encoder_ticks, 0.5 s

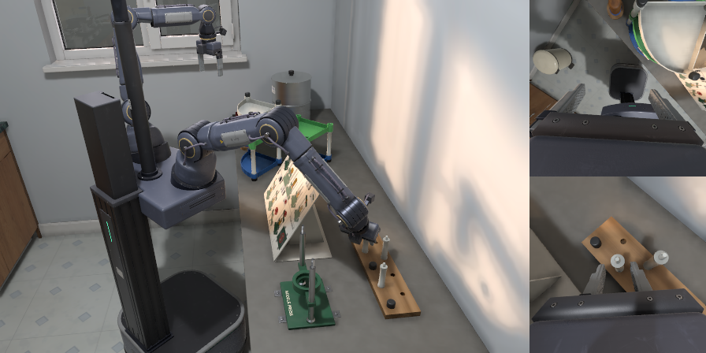R joints 80 49 3 65 38 53 -116, 301 -704 78, 57 12 -81, 20 -98 0, 42. L joints -22 13 0 87 -18 89 24, 415 161 444, 0 0 -100, 0 -100 0, 110. Torso joints 584. Base. Camera -686 -1272 936, 61 62 -49, 70 -71 -3
2956,2609,2086,2788,2478,2655,729,42,1796,2191,2045,3032,1838,3058,2317,110,584,0,0,2048

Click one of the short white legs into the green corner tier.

2938,2650,2091,2769,2480,2623,731,42,1796,2191,2045,3033,1838,3058,2316,110,584,0,0,2048
